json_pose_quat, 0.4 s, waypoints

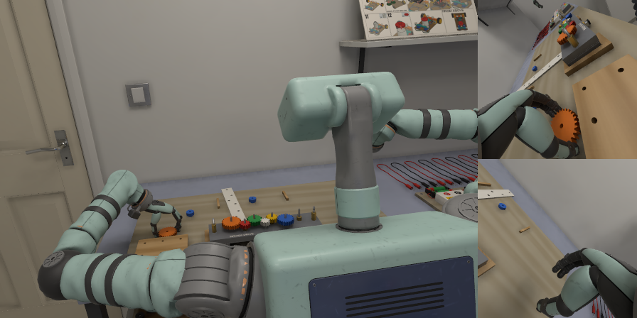R 499 -193 989, 0 0 -100, 100 -1 0, 46, tips 13 10 105, 20 69 105, 6 69 106. L 547 358 851, 0 0 -100, -43 90 0, 50, tips 13 -7 105, 20 -70 106, 5 -70 106. Base. Camera -299 228 1382, 93 -11 -36, -14 -99 -6
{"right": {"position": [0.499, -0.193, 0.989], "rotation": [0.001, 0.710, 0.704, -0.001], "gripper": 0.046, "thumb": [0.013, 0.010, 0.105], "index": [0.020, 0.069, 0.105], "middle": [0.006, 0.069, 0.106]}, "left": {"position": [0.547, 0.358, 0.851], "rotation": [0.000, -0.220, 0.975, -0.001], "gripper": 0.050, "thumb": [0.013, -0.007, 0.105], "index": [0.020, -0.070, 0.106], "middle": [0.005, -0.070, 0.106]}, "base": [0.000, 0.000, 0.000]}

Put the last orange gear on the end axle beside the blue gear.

{"right": {"position": [0.499, -0.193, 0.990], "thumb": [0.013, 0.011, 0.105], "middle": [0.005, 0.069, 0.106]}, "left": {"position": [0.545, 0.342, 0.889], "rotation": [0.000, -0.253, 0.967, 0.002], "gripper": 0.034, "thumb": [0.013, -0.019, 0.104], "index": [0.020, -0.064, 0.106], "middle": [0.005, -0.064, 0.104]}}
